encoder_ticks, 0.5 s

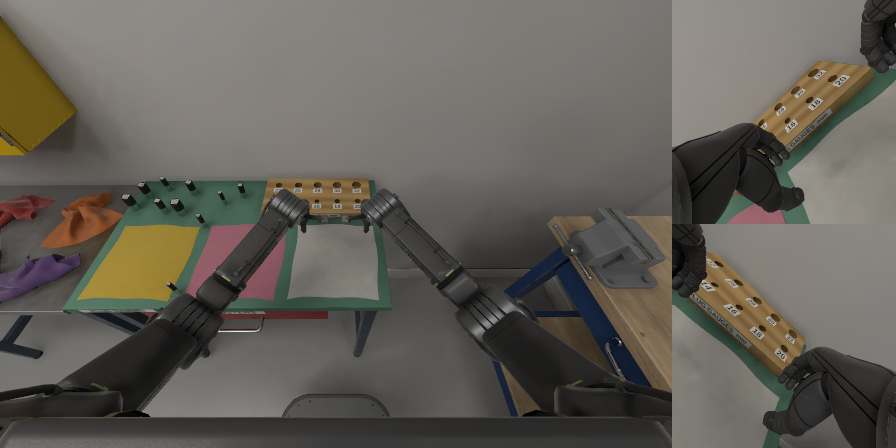R joints 35 14 -43 79 9 -68 41, 602 -88 892, 0 0 -100, 100 0 0, 37, tips 13 15 105, 18 64 105, 3 64 105, -10 65 102, -23 66 92. L joints 32 11 -36 79 6 -69 35, 602 93 891, 0 0 -100, -100 0 0, 37, tips 12 -15 105, 18 -64 105, 3 -64 105, -10 -65 102, -23 -66 92. Torso joints 833. Base. Head 0 52. Camera 130 0 1496, 61 0 -79, 0 -100 0
2445,2208,1559,2948,2153,1274,2512,37,13,15,105,18,64,105,3,64,105,-10,65,102,-23,66,92,2410,2175,1633,2951,2118,1267,2449,37,12,-15,105,18,-64,105,3,-64,105,-10,-65,102,-23,-66,92,833,0,0,2048,2048,2640

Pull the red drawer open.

2442,2199,1555,2909,2145,1309,2513,37,13,15,105,18,64,105,3,64,105,-10,65,102,-23,66,92,2421,2179,1606,2908,2125,1306,2469,37,12,-15,105,18,-64,105,3,-64,105,-10,-65,102,-23,-66,92,833,0,0,2048,2047,2640
